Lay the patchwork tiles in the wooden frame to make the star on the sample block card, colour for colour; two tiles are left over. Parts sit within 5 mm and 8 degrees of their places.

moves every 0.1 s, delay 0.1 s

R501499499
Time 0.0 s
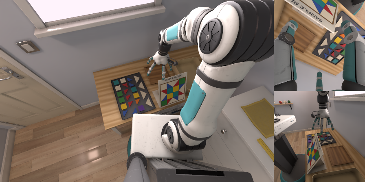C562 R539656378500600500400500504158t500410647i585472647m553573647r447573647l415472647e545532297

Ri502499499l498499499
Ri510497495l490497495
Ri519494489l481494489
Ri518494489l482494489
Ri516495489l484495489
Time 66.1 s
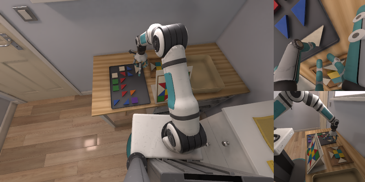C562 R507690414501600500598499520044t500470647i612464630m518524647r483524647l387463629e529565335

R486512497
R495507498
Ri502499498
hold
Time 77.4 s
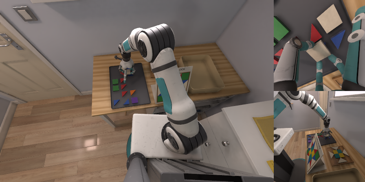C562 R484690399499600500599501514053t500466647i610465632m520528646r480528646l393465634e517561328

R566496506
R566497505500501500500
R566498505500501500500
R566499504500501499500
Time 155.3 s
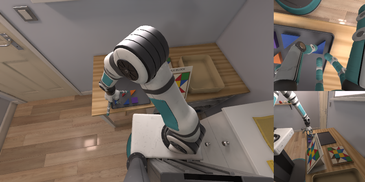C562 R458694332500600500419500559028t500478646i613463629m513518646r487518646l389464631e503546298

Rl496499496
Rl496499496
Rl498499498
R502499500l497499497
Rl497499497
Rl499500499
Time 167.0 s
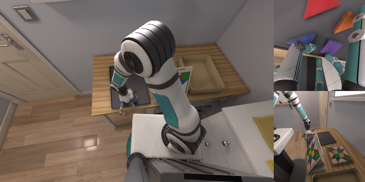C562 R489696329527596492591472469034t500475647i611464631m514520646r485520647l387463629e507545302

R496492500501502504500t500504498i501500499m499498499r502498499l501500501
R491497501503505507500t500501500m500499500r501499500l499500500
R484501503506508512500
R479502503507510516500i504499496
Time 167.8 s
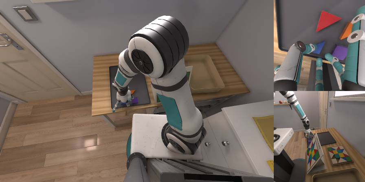C562 R478694331502600500588498453032t500476647i610465632m514520646r486519646l388464630e511541299

hold
hold
Ri502499498
R501500499t500501500i504498496m499499500r501499500
R499503498500503500500t500502499i504499497l500500499
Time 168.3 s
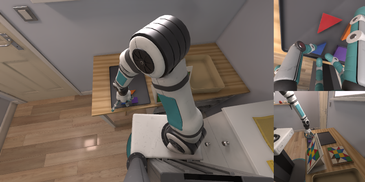C562 R477694332500600500588500452032t500476647i609465633m514520646r486519646l388464630e512541299

R497506496500506500500i502499498l501500501
R498508497t500501500i504499496l498499498
R500507499i502499498l497499497
R501505500
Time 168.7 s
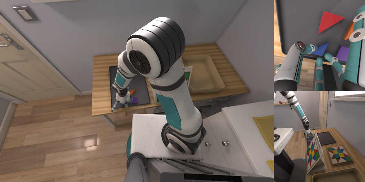C562 R476696331500600500585500448029t500478646i611464631m513519646r487518646l390464632e510542300

R501503500t500501500m499499500r501499500
R501502499t500505500m498496500r503496500
R501501499
Rt500501500m500499500r500499500
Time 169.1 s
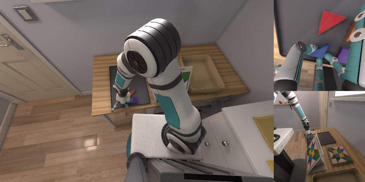C562 R476699331500600500585500448028t500479647i613463629m513518646r487518647l389464631e508544301

Rt500501499i499501501m499499499r501499499l499499499
Ri498501502
Rt500502498i498501502l501500500
Ri497501502
R501496499
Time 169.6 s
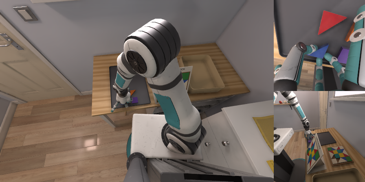C562 R476699331500600500585500448027t500479647i611464631m513517647r487517647l389464631e508544301

R501493500i498501502m499500499l502501502
R501489500i498500502
R501487500
R504488504i499500501
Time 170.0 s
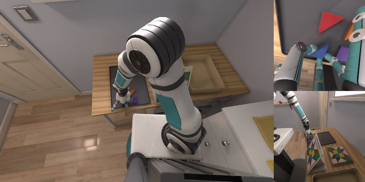C562 R477695331500600500585500448027t500479646i609465633m513518646r488517647l392465633e510542299

R509491511
R518493523
R526493535500499500500t500501500i501500499m499499500
R532493545500496500500
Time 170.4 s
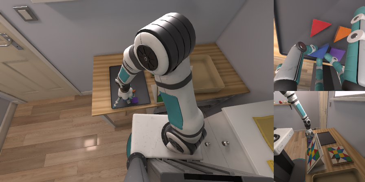C562 R480692336500600500585500448027t500479646i608465633m513518646r488517647l393465634e514540300

R535494551500494500500
R538495553500493499500
R538495553501491499500
R538496553501488500500
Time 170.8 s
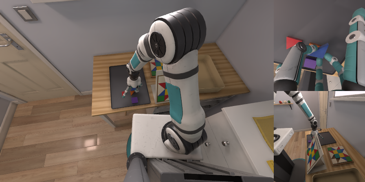C562 R497690360500600499590500456027t500479647i606465635m513518647r488517647l393465634e522542309

R539497552501486500500
R541497551501483499500
R543498550501481499500
R545499547501478500500
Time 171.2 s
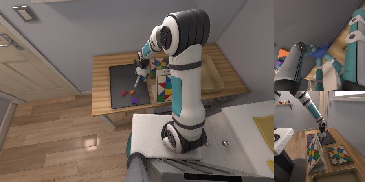C562 R514689382500600500597500477027t500479647i606465635m513518647r488517647l393465634e531547319

R548500544501474500500
R551501540501469499500
R555502534500465499500
R557503524500463500500
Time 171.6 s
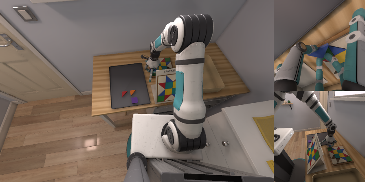C562 R532689399500600500599500512027t500479647i606465635m513518647r488517647l393465634e540554328

R557503515501461500500
R555504505501461500500
R550505497501463500500
R537505493501472499500
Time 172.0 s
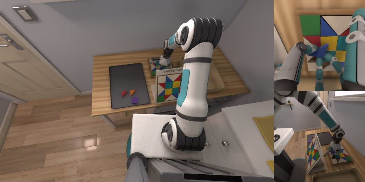C562 R559692406499600500573501568027t500479647i606465635m513518647r488517647l393465634e551559332

R523505493500482499500
R510503496500491499500
R503501499
hold
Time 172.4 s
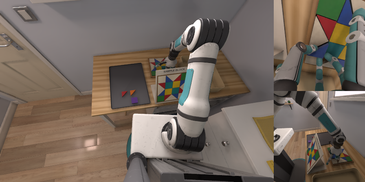C562 R567694404500600500555500584027t500479647i606465635m513518647r488517647l393465634e557559332

R500499499
hold
hold
R501500500497501503500
R501501500494502506500
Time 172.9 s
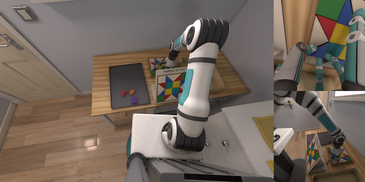C562 R567694404500600499555500583027t500479647i606465635m513518647r488517647l393465634e557559332

R502502500494502506500
R502502500495500505500
R502501500497500503500
R502500501
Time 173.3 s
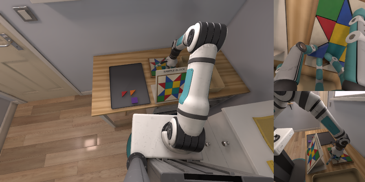C562 R567695404492599491556512582027t500479647i606465635m513518647r488517647l393465634e559563335

R501500500502500498500
R500500499504500496500
R498500497506500495500
R498501497507500495500
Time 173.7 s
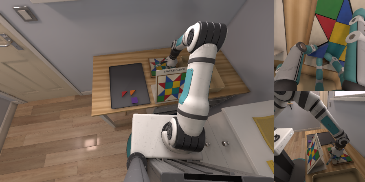C562 R568695405495600495556507582027t500479647i606465635m513518647r488517647l393465634e559563335

R499500497505500496500t500501500i501500499
Rt500499500i501500500m500501500r499500500
Rm501501500
Rt500498500r499501500
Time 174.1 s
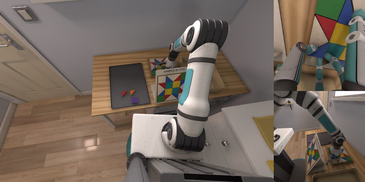C562 R567695404500600500557500582027t500479647i605466636m513518647r488517647l393465634e557560333

Rt500498500i501500500m501501500
Rt500497500i498500502m501502500r499502500
Ri498500501m500501500
Rt500499500i499500500
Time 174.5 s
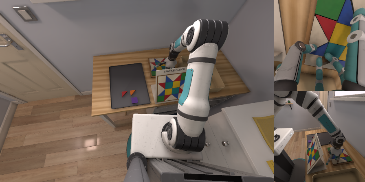C562 R567695404500600500557500582031t500476647i606466635m514519647r487518647l393465634e557560333

Ri501500499
hold
hold
R501496499
R500493499500499500500
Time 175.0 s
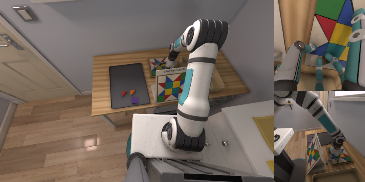C562 R567695404500600500557500582032t500475647i606466635m514520647r486519647l393465634e557560333

R495490497500497500500i502499498l498499498
R487489494500493500500i505498496l496499497
R474490488500485500500i505498495l496499496
R462492482500478500500i504499496l497499497
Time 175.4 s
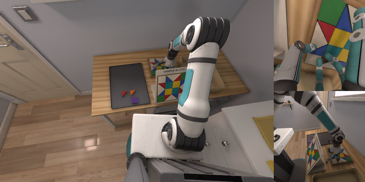C562 R563691403500600500550500587032t500475647i609464632m514520647r486519647l390464632e555557331

R452493476500473500500i502500498l498499498
R447494472500471500500i504499496
R445495470500472500500i504499496
R445496469499473501500
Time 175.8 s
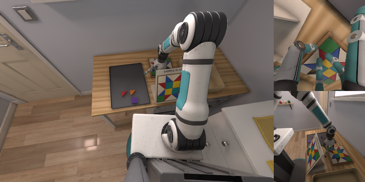C562 R545689394501600501517499599032t500475647i609465633m514520647r486519647l387463629e546551325

R445497468499475501500i504499496
R446498467500476501500i504499496
R446499466500478501500
R446500466500480500500
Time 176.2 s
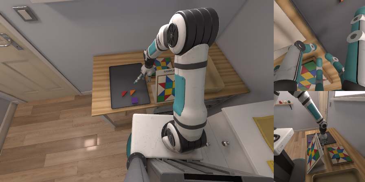C562 R518688379500600501475500597032t500475647i609465632m514520647r486519647l387463629e535546318

R447501466499481500500
R447502466499482501500
R448504466500484501500
R449505466500486501500
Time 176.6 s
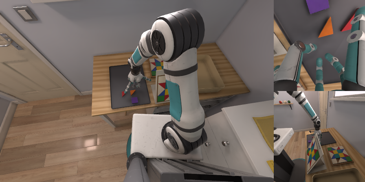C562 R495689365501600500449500586032t500475647i609465632m514520647r486519647l387463629e524544312

R453505469499488501500
R460506474499490501500
R472508482500494501500
R484508489500497501500
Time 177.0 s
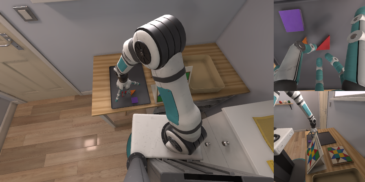C562 R476692353501600500435500576032t500475647i609465632m514520647r486519647l387463629e513545308

R494505495
R499501498
hold
hold
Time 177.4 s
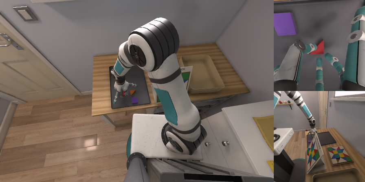C562 R473694351500600500434500575032t500475647i609465632m514520647r486519647l387463629e510547308

R501502499
R501506499
R501508499
R501508499
R500505500
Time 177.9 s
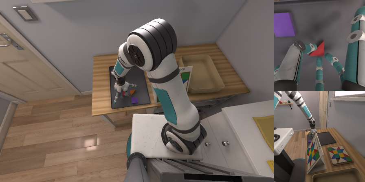C562 R473696351500600500434500575032t500475647i609465632m514520647r486519647l387463629e509548309

R500503500t500502500m499498500r501498500
R501501499t500505500m497496500r503496500
R501501499t500505500
R501500499t500505500m497496500r503496500
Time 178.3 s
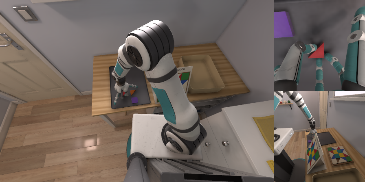C562 R473699351500600500434500575029t500477647i609465632m513519647r487518647l387463629e508549310

Rt500502499i503499497m499498499r501498499l501500501
Ri502499498l503501503
Ri501499499
R501499499m499499499l502501502
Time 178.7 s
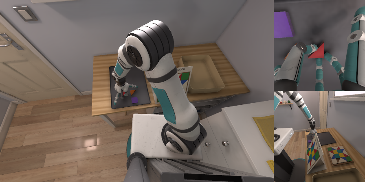C562 R473699351500600500434500575027t500478647i609465633m513517647r488517647l388464630e508550310

R501496499
R501493499
R501489499
R501487500
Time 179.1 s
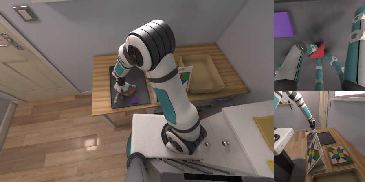C562 R473698351500600500434500575027t500478647i609464632m513517647r487517647l390464632e509549309

R505487504500499500500i500500499r502499499l501500500
R511490509500496500500
R521491519500491500500
R530491529500486500500
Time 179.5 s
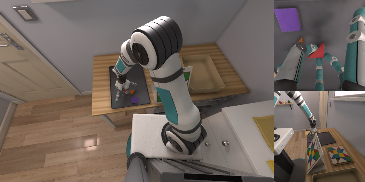C562 R475693353500600500432500573027t500478647i608465634m513518647r488517647l392465634e512546308

R538491538500482500500
R542492543500480500500
R545493545501479500500
R545493545501478499500
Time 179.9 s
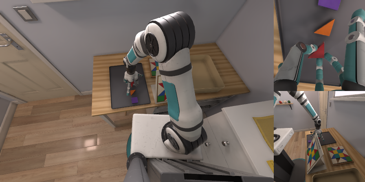C562 R492689371499600499414500551027t500478647i605466636m513518647r488517647l395466636e520546314

R546494544501477499500
R547496543500477500500
R549497541500477500500
R551498538501477499500
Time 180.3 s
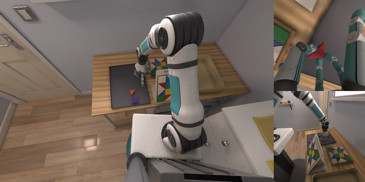C562 R512687390499600499402499519027t500478647i605466636m513518647r488517647l395466636e530550322

R554500535501476499500
R556501531501476500500
R558502527501476500500
R559503522501476500500
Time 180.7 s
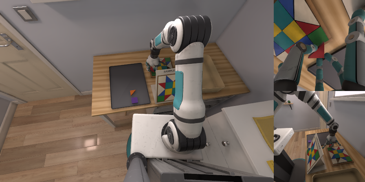C562 R532688403500600499401499488027t500478647i605466636m513518647r488517647l395466636e540555329

R561505517501477499500
R561506512501478499500
R556506507500480500500
R549507502500484500500
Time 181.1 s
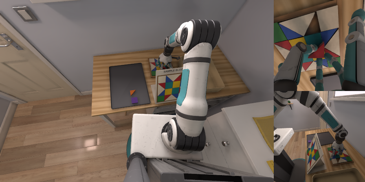C562 R558690411500600500411500455027t500478647i605466636m513518647r488517647l395466636e552561334

R535507500501489499500
R520506499501494499500
R508503499500497499500
hold
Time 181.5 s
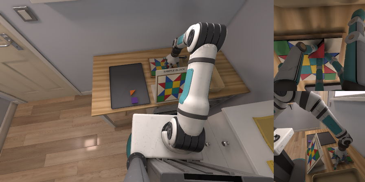C562 R574694412500600500420500440027t500478647i605466636m513518647r488517647l395466636e560564335

R500499499
hold
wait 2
Rm498499499r500498499
hold
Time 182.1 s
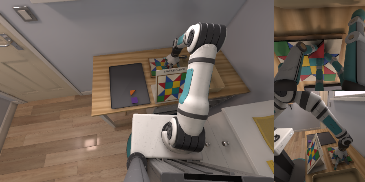C562 R574694412500600500420500439027t500478647i605466636m513518647r488517647l395466636e560564336

R500499499
hold
hold
R500500498503498498500
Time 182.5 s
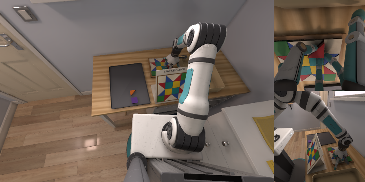C562 R574694412500600500420500439027t500478647i605466636m512518647r487517647l395466636e560564336

R499501498506495495500
R499501498507496494500m500499500r502499499
R499501498506499495500
R499501497
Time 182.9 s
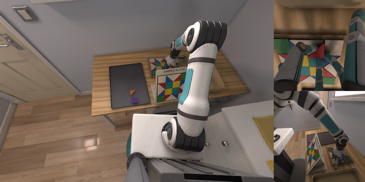C562 R573694412507599508424510436027t500478647i605466636m512518647r487517647l395466636e558562334

R499500496
R500500498498500502500
R501500500496500504500
R502501501494500505500
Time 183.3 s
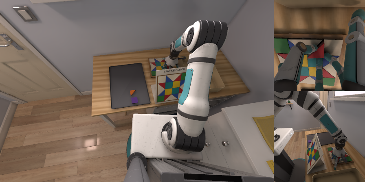C562 R573695411506600507423509436027t500478647i605466636m512517647r487517647l395466636e558561334

R502501501494500506500i503499497l496499497
R502500501496500504500t500501500i501500499r501500500l499500499
Rt500499500i501500500r499500500l500500501
Rm501501500r499501500l501500501
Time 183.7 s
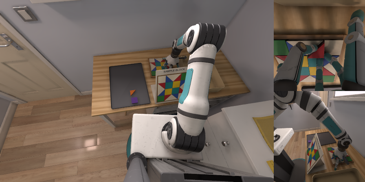C562 R573695412500600500423500436027t500478647i604466637m512517647r487517647l394465635e560565336

Rt500498500l502500501
Rt500498500m501502500r499501500l501500500
Rt500497500m501502500r499502500
hold
